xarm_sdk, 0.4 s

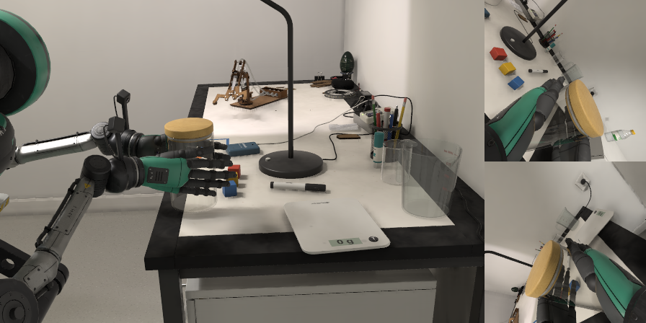R 407 271 150, 33 94 -2, 92 -33 -23, 27, tips 55 105 74, 27 141 100, 5 153 102, -17 145 98, -41 125 82. L 412 244 153, 58 -81 -2, -79 -57 23, 27, tips 54 -105 74, 27 -143 97, 4 -151 105, -18 -145 97, -40 -125 82. Camera 511 -743 503, 0 94 -35, 100 -2 -4
right.set_servo_cartesian([406.7, 270.8, 150.1, -93.9, -76.4, -15.6])
right.set_gripper_position(243)
right.move_thumb(54.8, 104.6, 73.9)
right.move_index(26.8, 140.8, 100.4)
right.move_middle(4.8, 153.3, 102.1)
right.move_ring(-17.5, 144.8, 97.7)
right.move_little(-40.8, 125.3, 82.1)
left.set_servo_cartesian([412.3, 243.9, 153.0, 95.2, -76.9, 30.6])
left.set_gripper_position(240)
left.move_thumb(53.9, -105.0, 73.7)
left.move_index(26.5, -143.4, 96.7)
left.move_middle(4.4, -150.8, 105.5)
left.move_ring(-17.9, -145.2, 97.4)
left.move_little(-40.4, -125.4, 82.1)

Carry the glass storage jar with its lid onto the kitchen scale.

right.set_servo_cartesian([401.2, 282.3, 153.9, -89.1, -76.2, -19.1])
right.set_gripper_position(274)
right.move_thumb(57.8, 100.6, 78.0)
right.move_index(27.1, 143.5, 96.9)
right.move_ring(-17.6, 144.1, 97.5)
right.move_little(-42.2, 124.6, 81.1)
left.set_servo_cartesian([413.4, 232.6, 155.3, 90.4, -76.4, 34.3])
left.set_gripper_position(264)
left.move_thumb(55.9, -102.8, 76.4)
left.move_index(26.5, -143.5, 96.6)
left.move_middle(4.4, -153.9, 100.9)
left.move_ring(-17.9, -144.6, 96.9)
left.move_little(-42.2, -124.6, 80.9)
